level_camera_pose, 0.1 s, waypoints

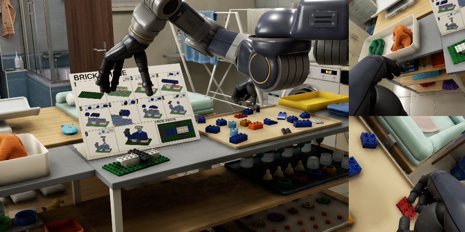R 280 427 1775, 2 100 -2, -79 3 62, 12, tips 17 28 106, 17 66 108, 7 44 74, -10 40 66, -21 39 59. L -112 195 1019, 0 100 0, 82 0 -57, 96, tips 15 12 123, 21 -106 124, 4 -106 125, -13 -107 122, -28 -104 102. Base. Camera 487, -1 25 97, 100 3 0
R570607694502600498421503562012t500500500i500500500m500500500r500500500l500500500 L472549505500600500582500443096t500500500i500500500m500500500r500500500l500500500 B500500500

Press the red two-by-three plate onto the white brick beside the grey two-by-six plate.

R572608702501600498439502579012
